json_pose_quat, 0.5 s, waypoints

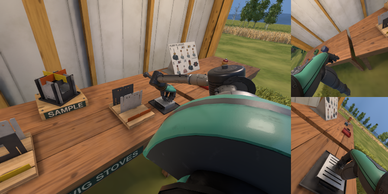R 315 -769 49, -2 -15 -99, -32 -93 15, 0, tips 15 40 124, 21 53 126, 4 53 125, -13 47 122, -28 49 109. L 360 444 342, 0 0 -100, -100 -1 0, 96, tips 15 12 123, 21 -106 124, 4 -106 125, -13 -107 122, -28 -104 102. Base. Head -59 30. Camera 86 -78 506, 40 -74 -54, -85 -52 8
{"right": {"position": [0.315, -0.769, 0.049], "rotation": [0.077, 0.983, -0.164, 0.000], "gripper": 0.000, "thumb": [0.015, 0.040, 0.124], "index": [0.021, 0.053, 0.126], "middle": [0.004, 0.053, 0.125], "ring": [-0.013, 0.047, 0.122], "little": [-0.028, 0.049, 0.109]}, "left": {"position": [0.360, 0.444, 0.342], "rotation": [0.001, 0.710, -0.704, 0.000], "gripper": 0.096, "thumb": [0.015, 0.012, 0.123], "index": [0.021, -0.106, 0.124], "middle": [0.004, -0.106, 0.125], "ring": [-0.013, -0.107, 0.122], "little": [-0.028, -0.104, 0.102]}, "base": [0.000, 0.000, 0.000], "head": [-1.028, 0.524]}

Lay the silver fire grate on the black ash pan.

{"right": {"position": [0.315, -0.769, 0.058], "gripper": 0.002, "thumb": [0.015, 0.038, 0.124], "index": [0.020, 0.055, 0.126], "middle": [0.004, 0.055, 0.126], "ring": [-0.013, 0.049, 0.122], "little": [-0.028, 0.051, 0.109]}, "left": {"position": [0.359, 0.445, 0.341], "rotation": [0.000, 0.707, -0.707, 0.000]}, "head": [-1.015, 0.522]}
